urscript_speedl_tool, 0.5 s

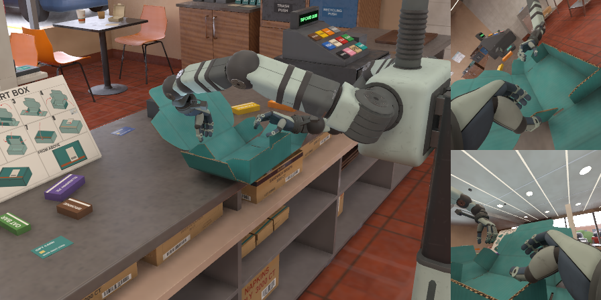R 117 626 1644, -69 28 -66, -67 -58 46, 37, tips 12 15 104, 17 64 105, 3 65 105, -11 65 102. L -71 586 1488, 12 99 -7, -44 -1 -90, 34, tips 12 -16 104, 18 -63 105, 3 -62 105, -11 -63 102. Base. Camera 1654, -1 39 92, 100 2 0

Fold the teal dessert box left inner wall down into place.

speedl(in_tool([-0.001, 0.000, 0.000, 0.00, 0.00, 0.00]), a=5) # right
rq_move(132) # right
set_thumb([0.000, 0.000, 0.000]) # right
set_index([0.000, 0.000, 0.000]) # right
set_middle([0.000, 0.000, 0.000]) # right
set_ring([0.000, 0.000, 0.000]) # right
speedl(in_tool([-0.008, -0.004, 0.080, 0.01, -0.02, 0.00]), a=5) # left
rq_move(192) # left
set_thumb([0.000, -0.010, 0.000]) # left
set_index([0.000, 0.012, 0.000]) # left
set_middle([0.000, 0.009, 0.000]) # left
set_ring([0.000, 0.011, 0.000]) # left
set_base([0.000, 0.000, 0.000])
